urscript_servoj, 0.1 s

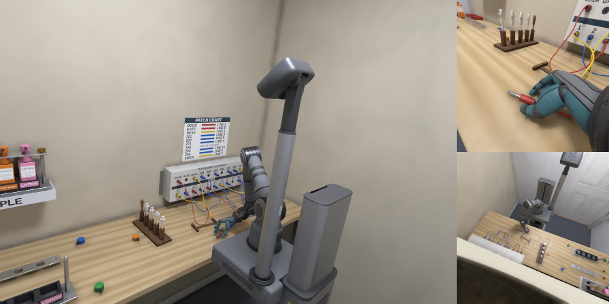R joints 17 47 -18 128 -90 -62 58, 350 -21 11, -18 54 -82, 95 31 0, 15, tips 13 20 104, 13 59 105, 5 37 62. Torso joints 579. Base. Camera -483 806 777, 69 -68 -26, -68 -73 11
servoj([0.3039, 0.8191, -0.3073, 2.2315, -1.5632, -1.0736, 1.0153])
rq_move(207)
set_thumb([0.013, 0.020, 0.104])
set_index([0.013, 0.059, 0.105])
set_middle([0.005, 0.037, 0.062])
set_torso([0.579])
set_base([0.000, 0.000, 0.0000])

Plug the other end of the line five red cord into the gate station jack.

servoj([0.3055, 0.8270, -0.3045, 2.2272, -1.5612, -1.0742, 1.0108])
rq_move(216)
set_thumb([0.013, 0.024, 0.104])
set_index([0.013, 0.056, 0.104])
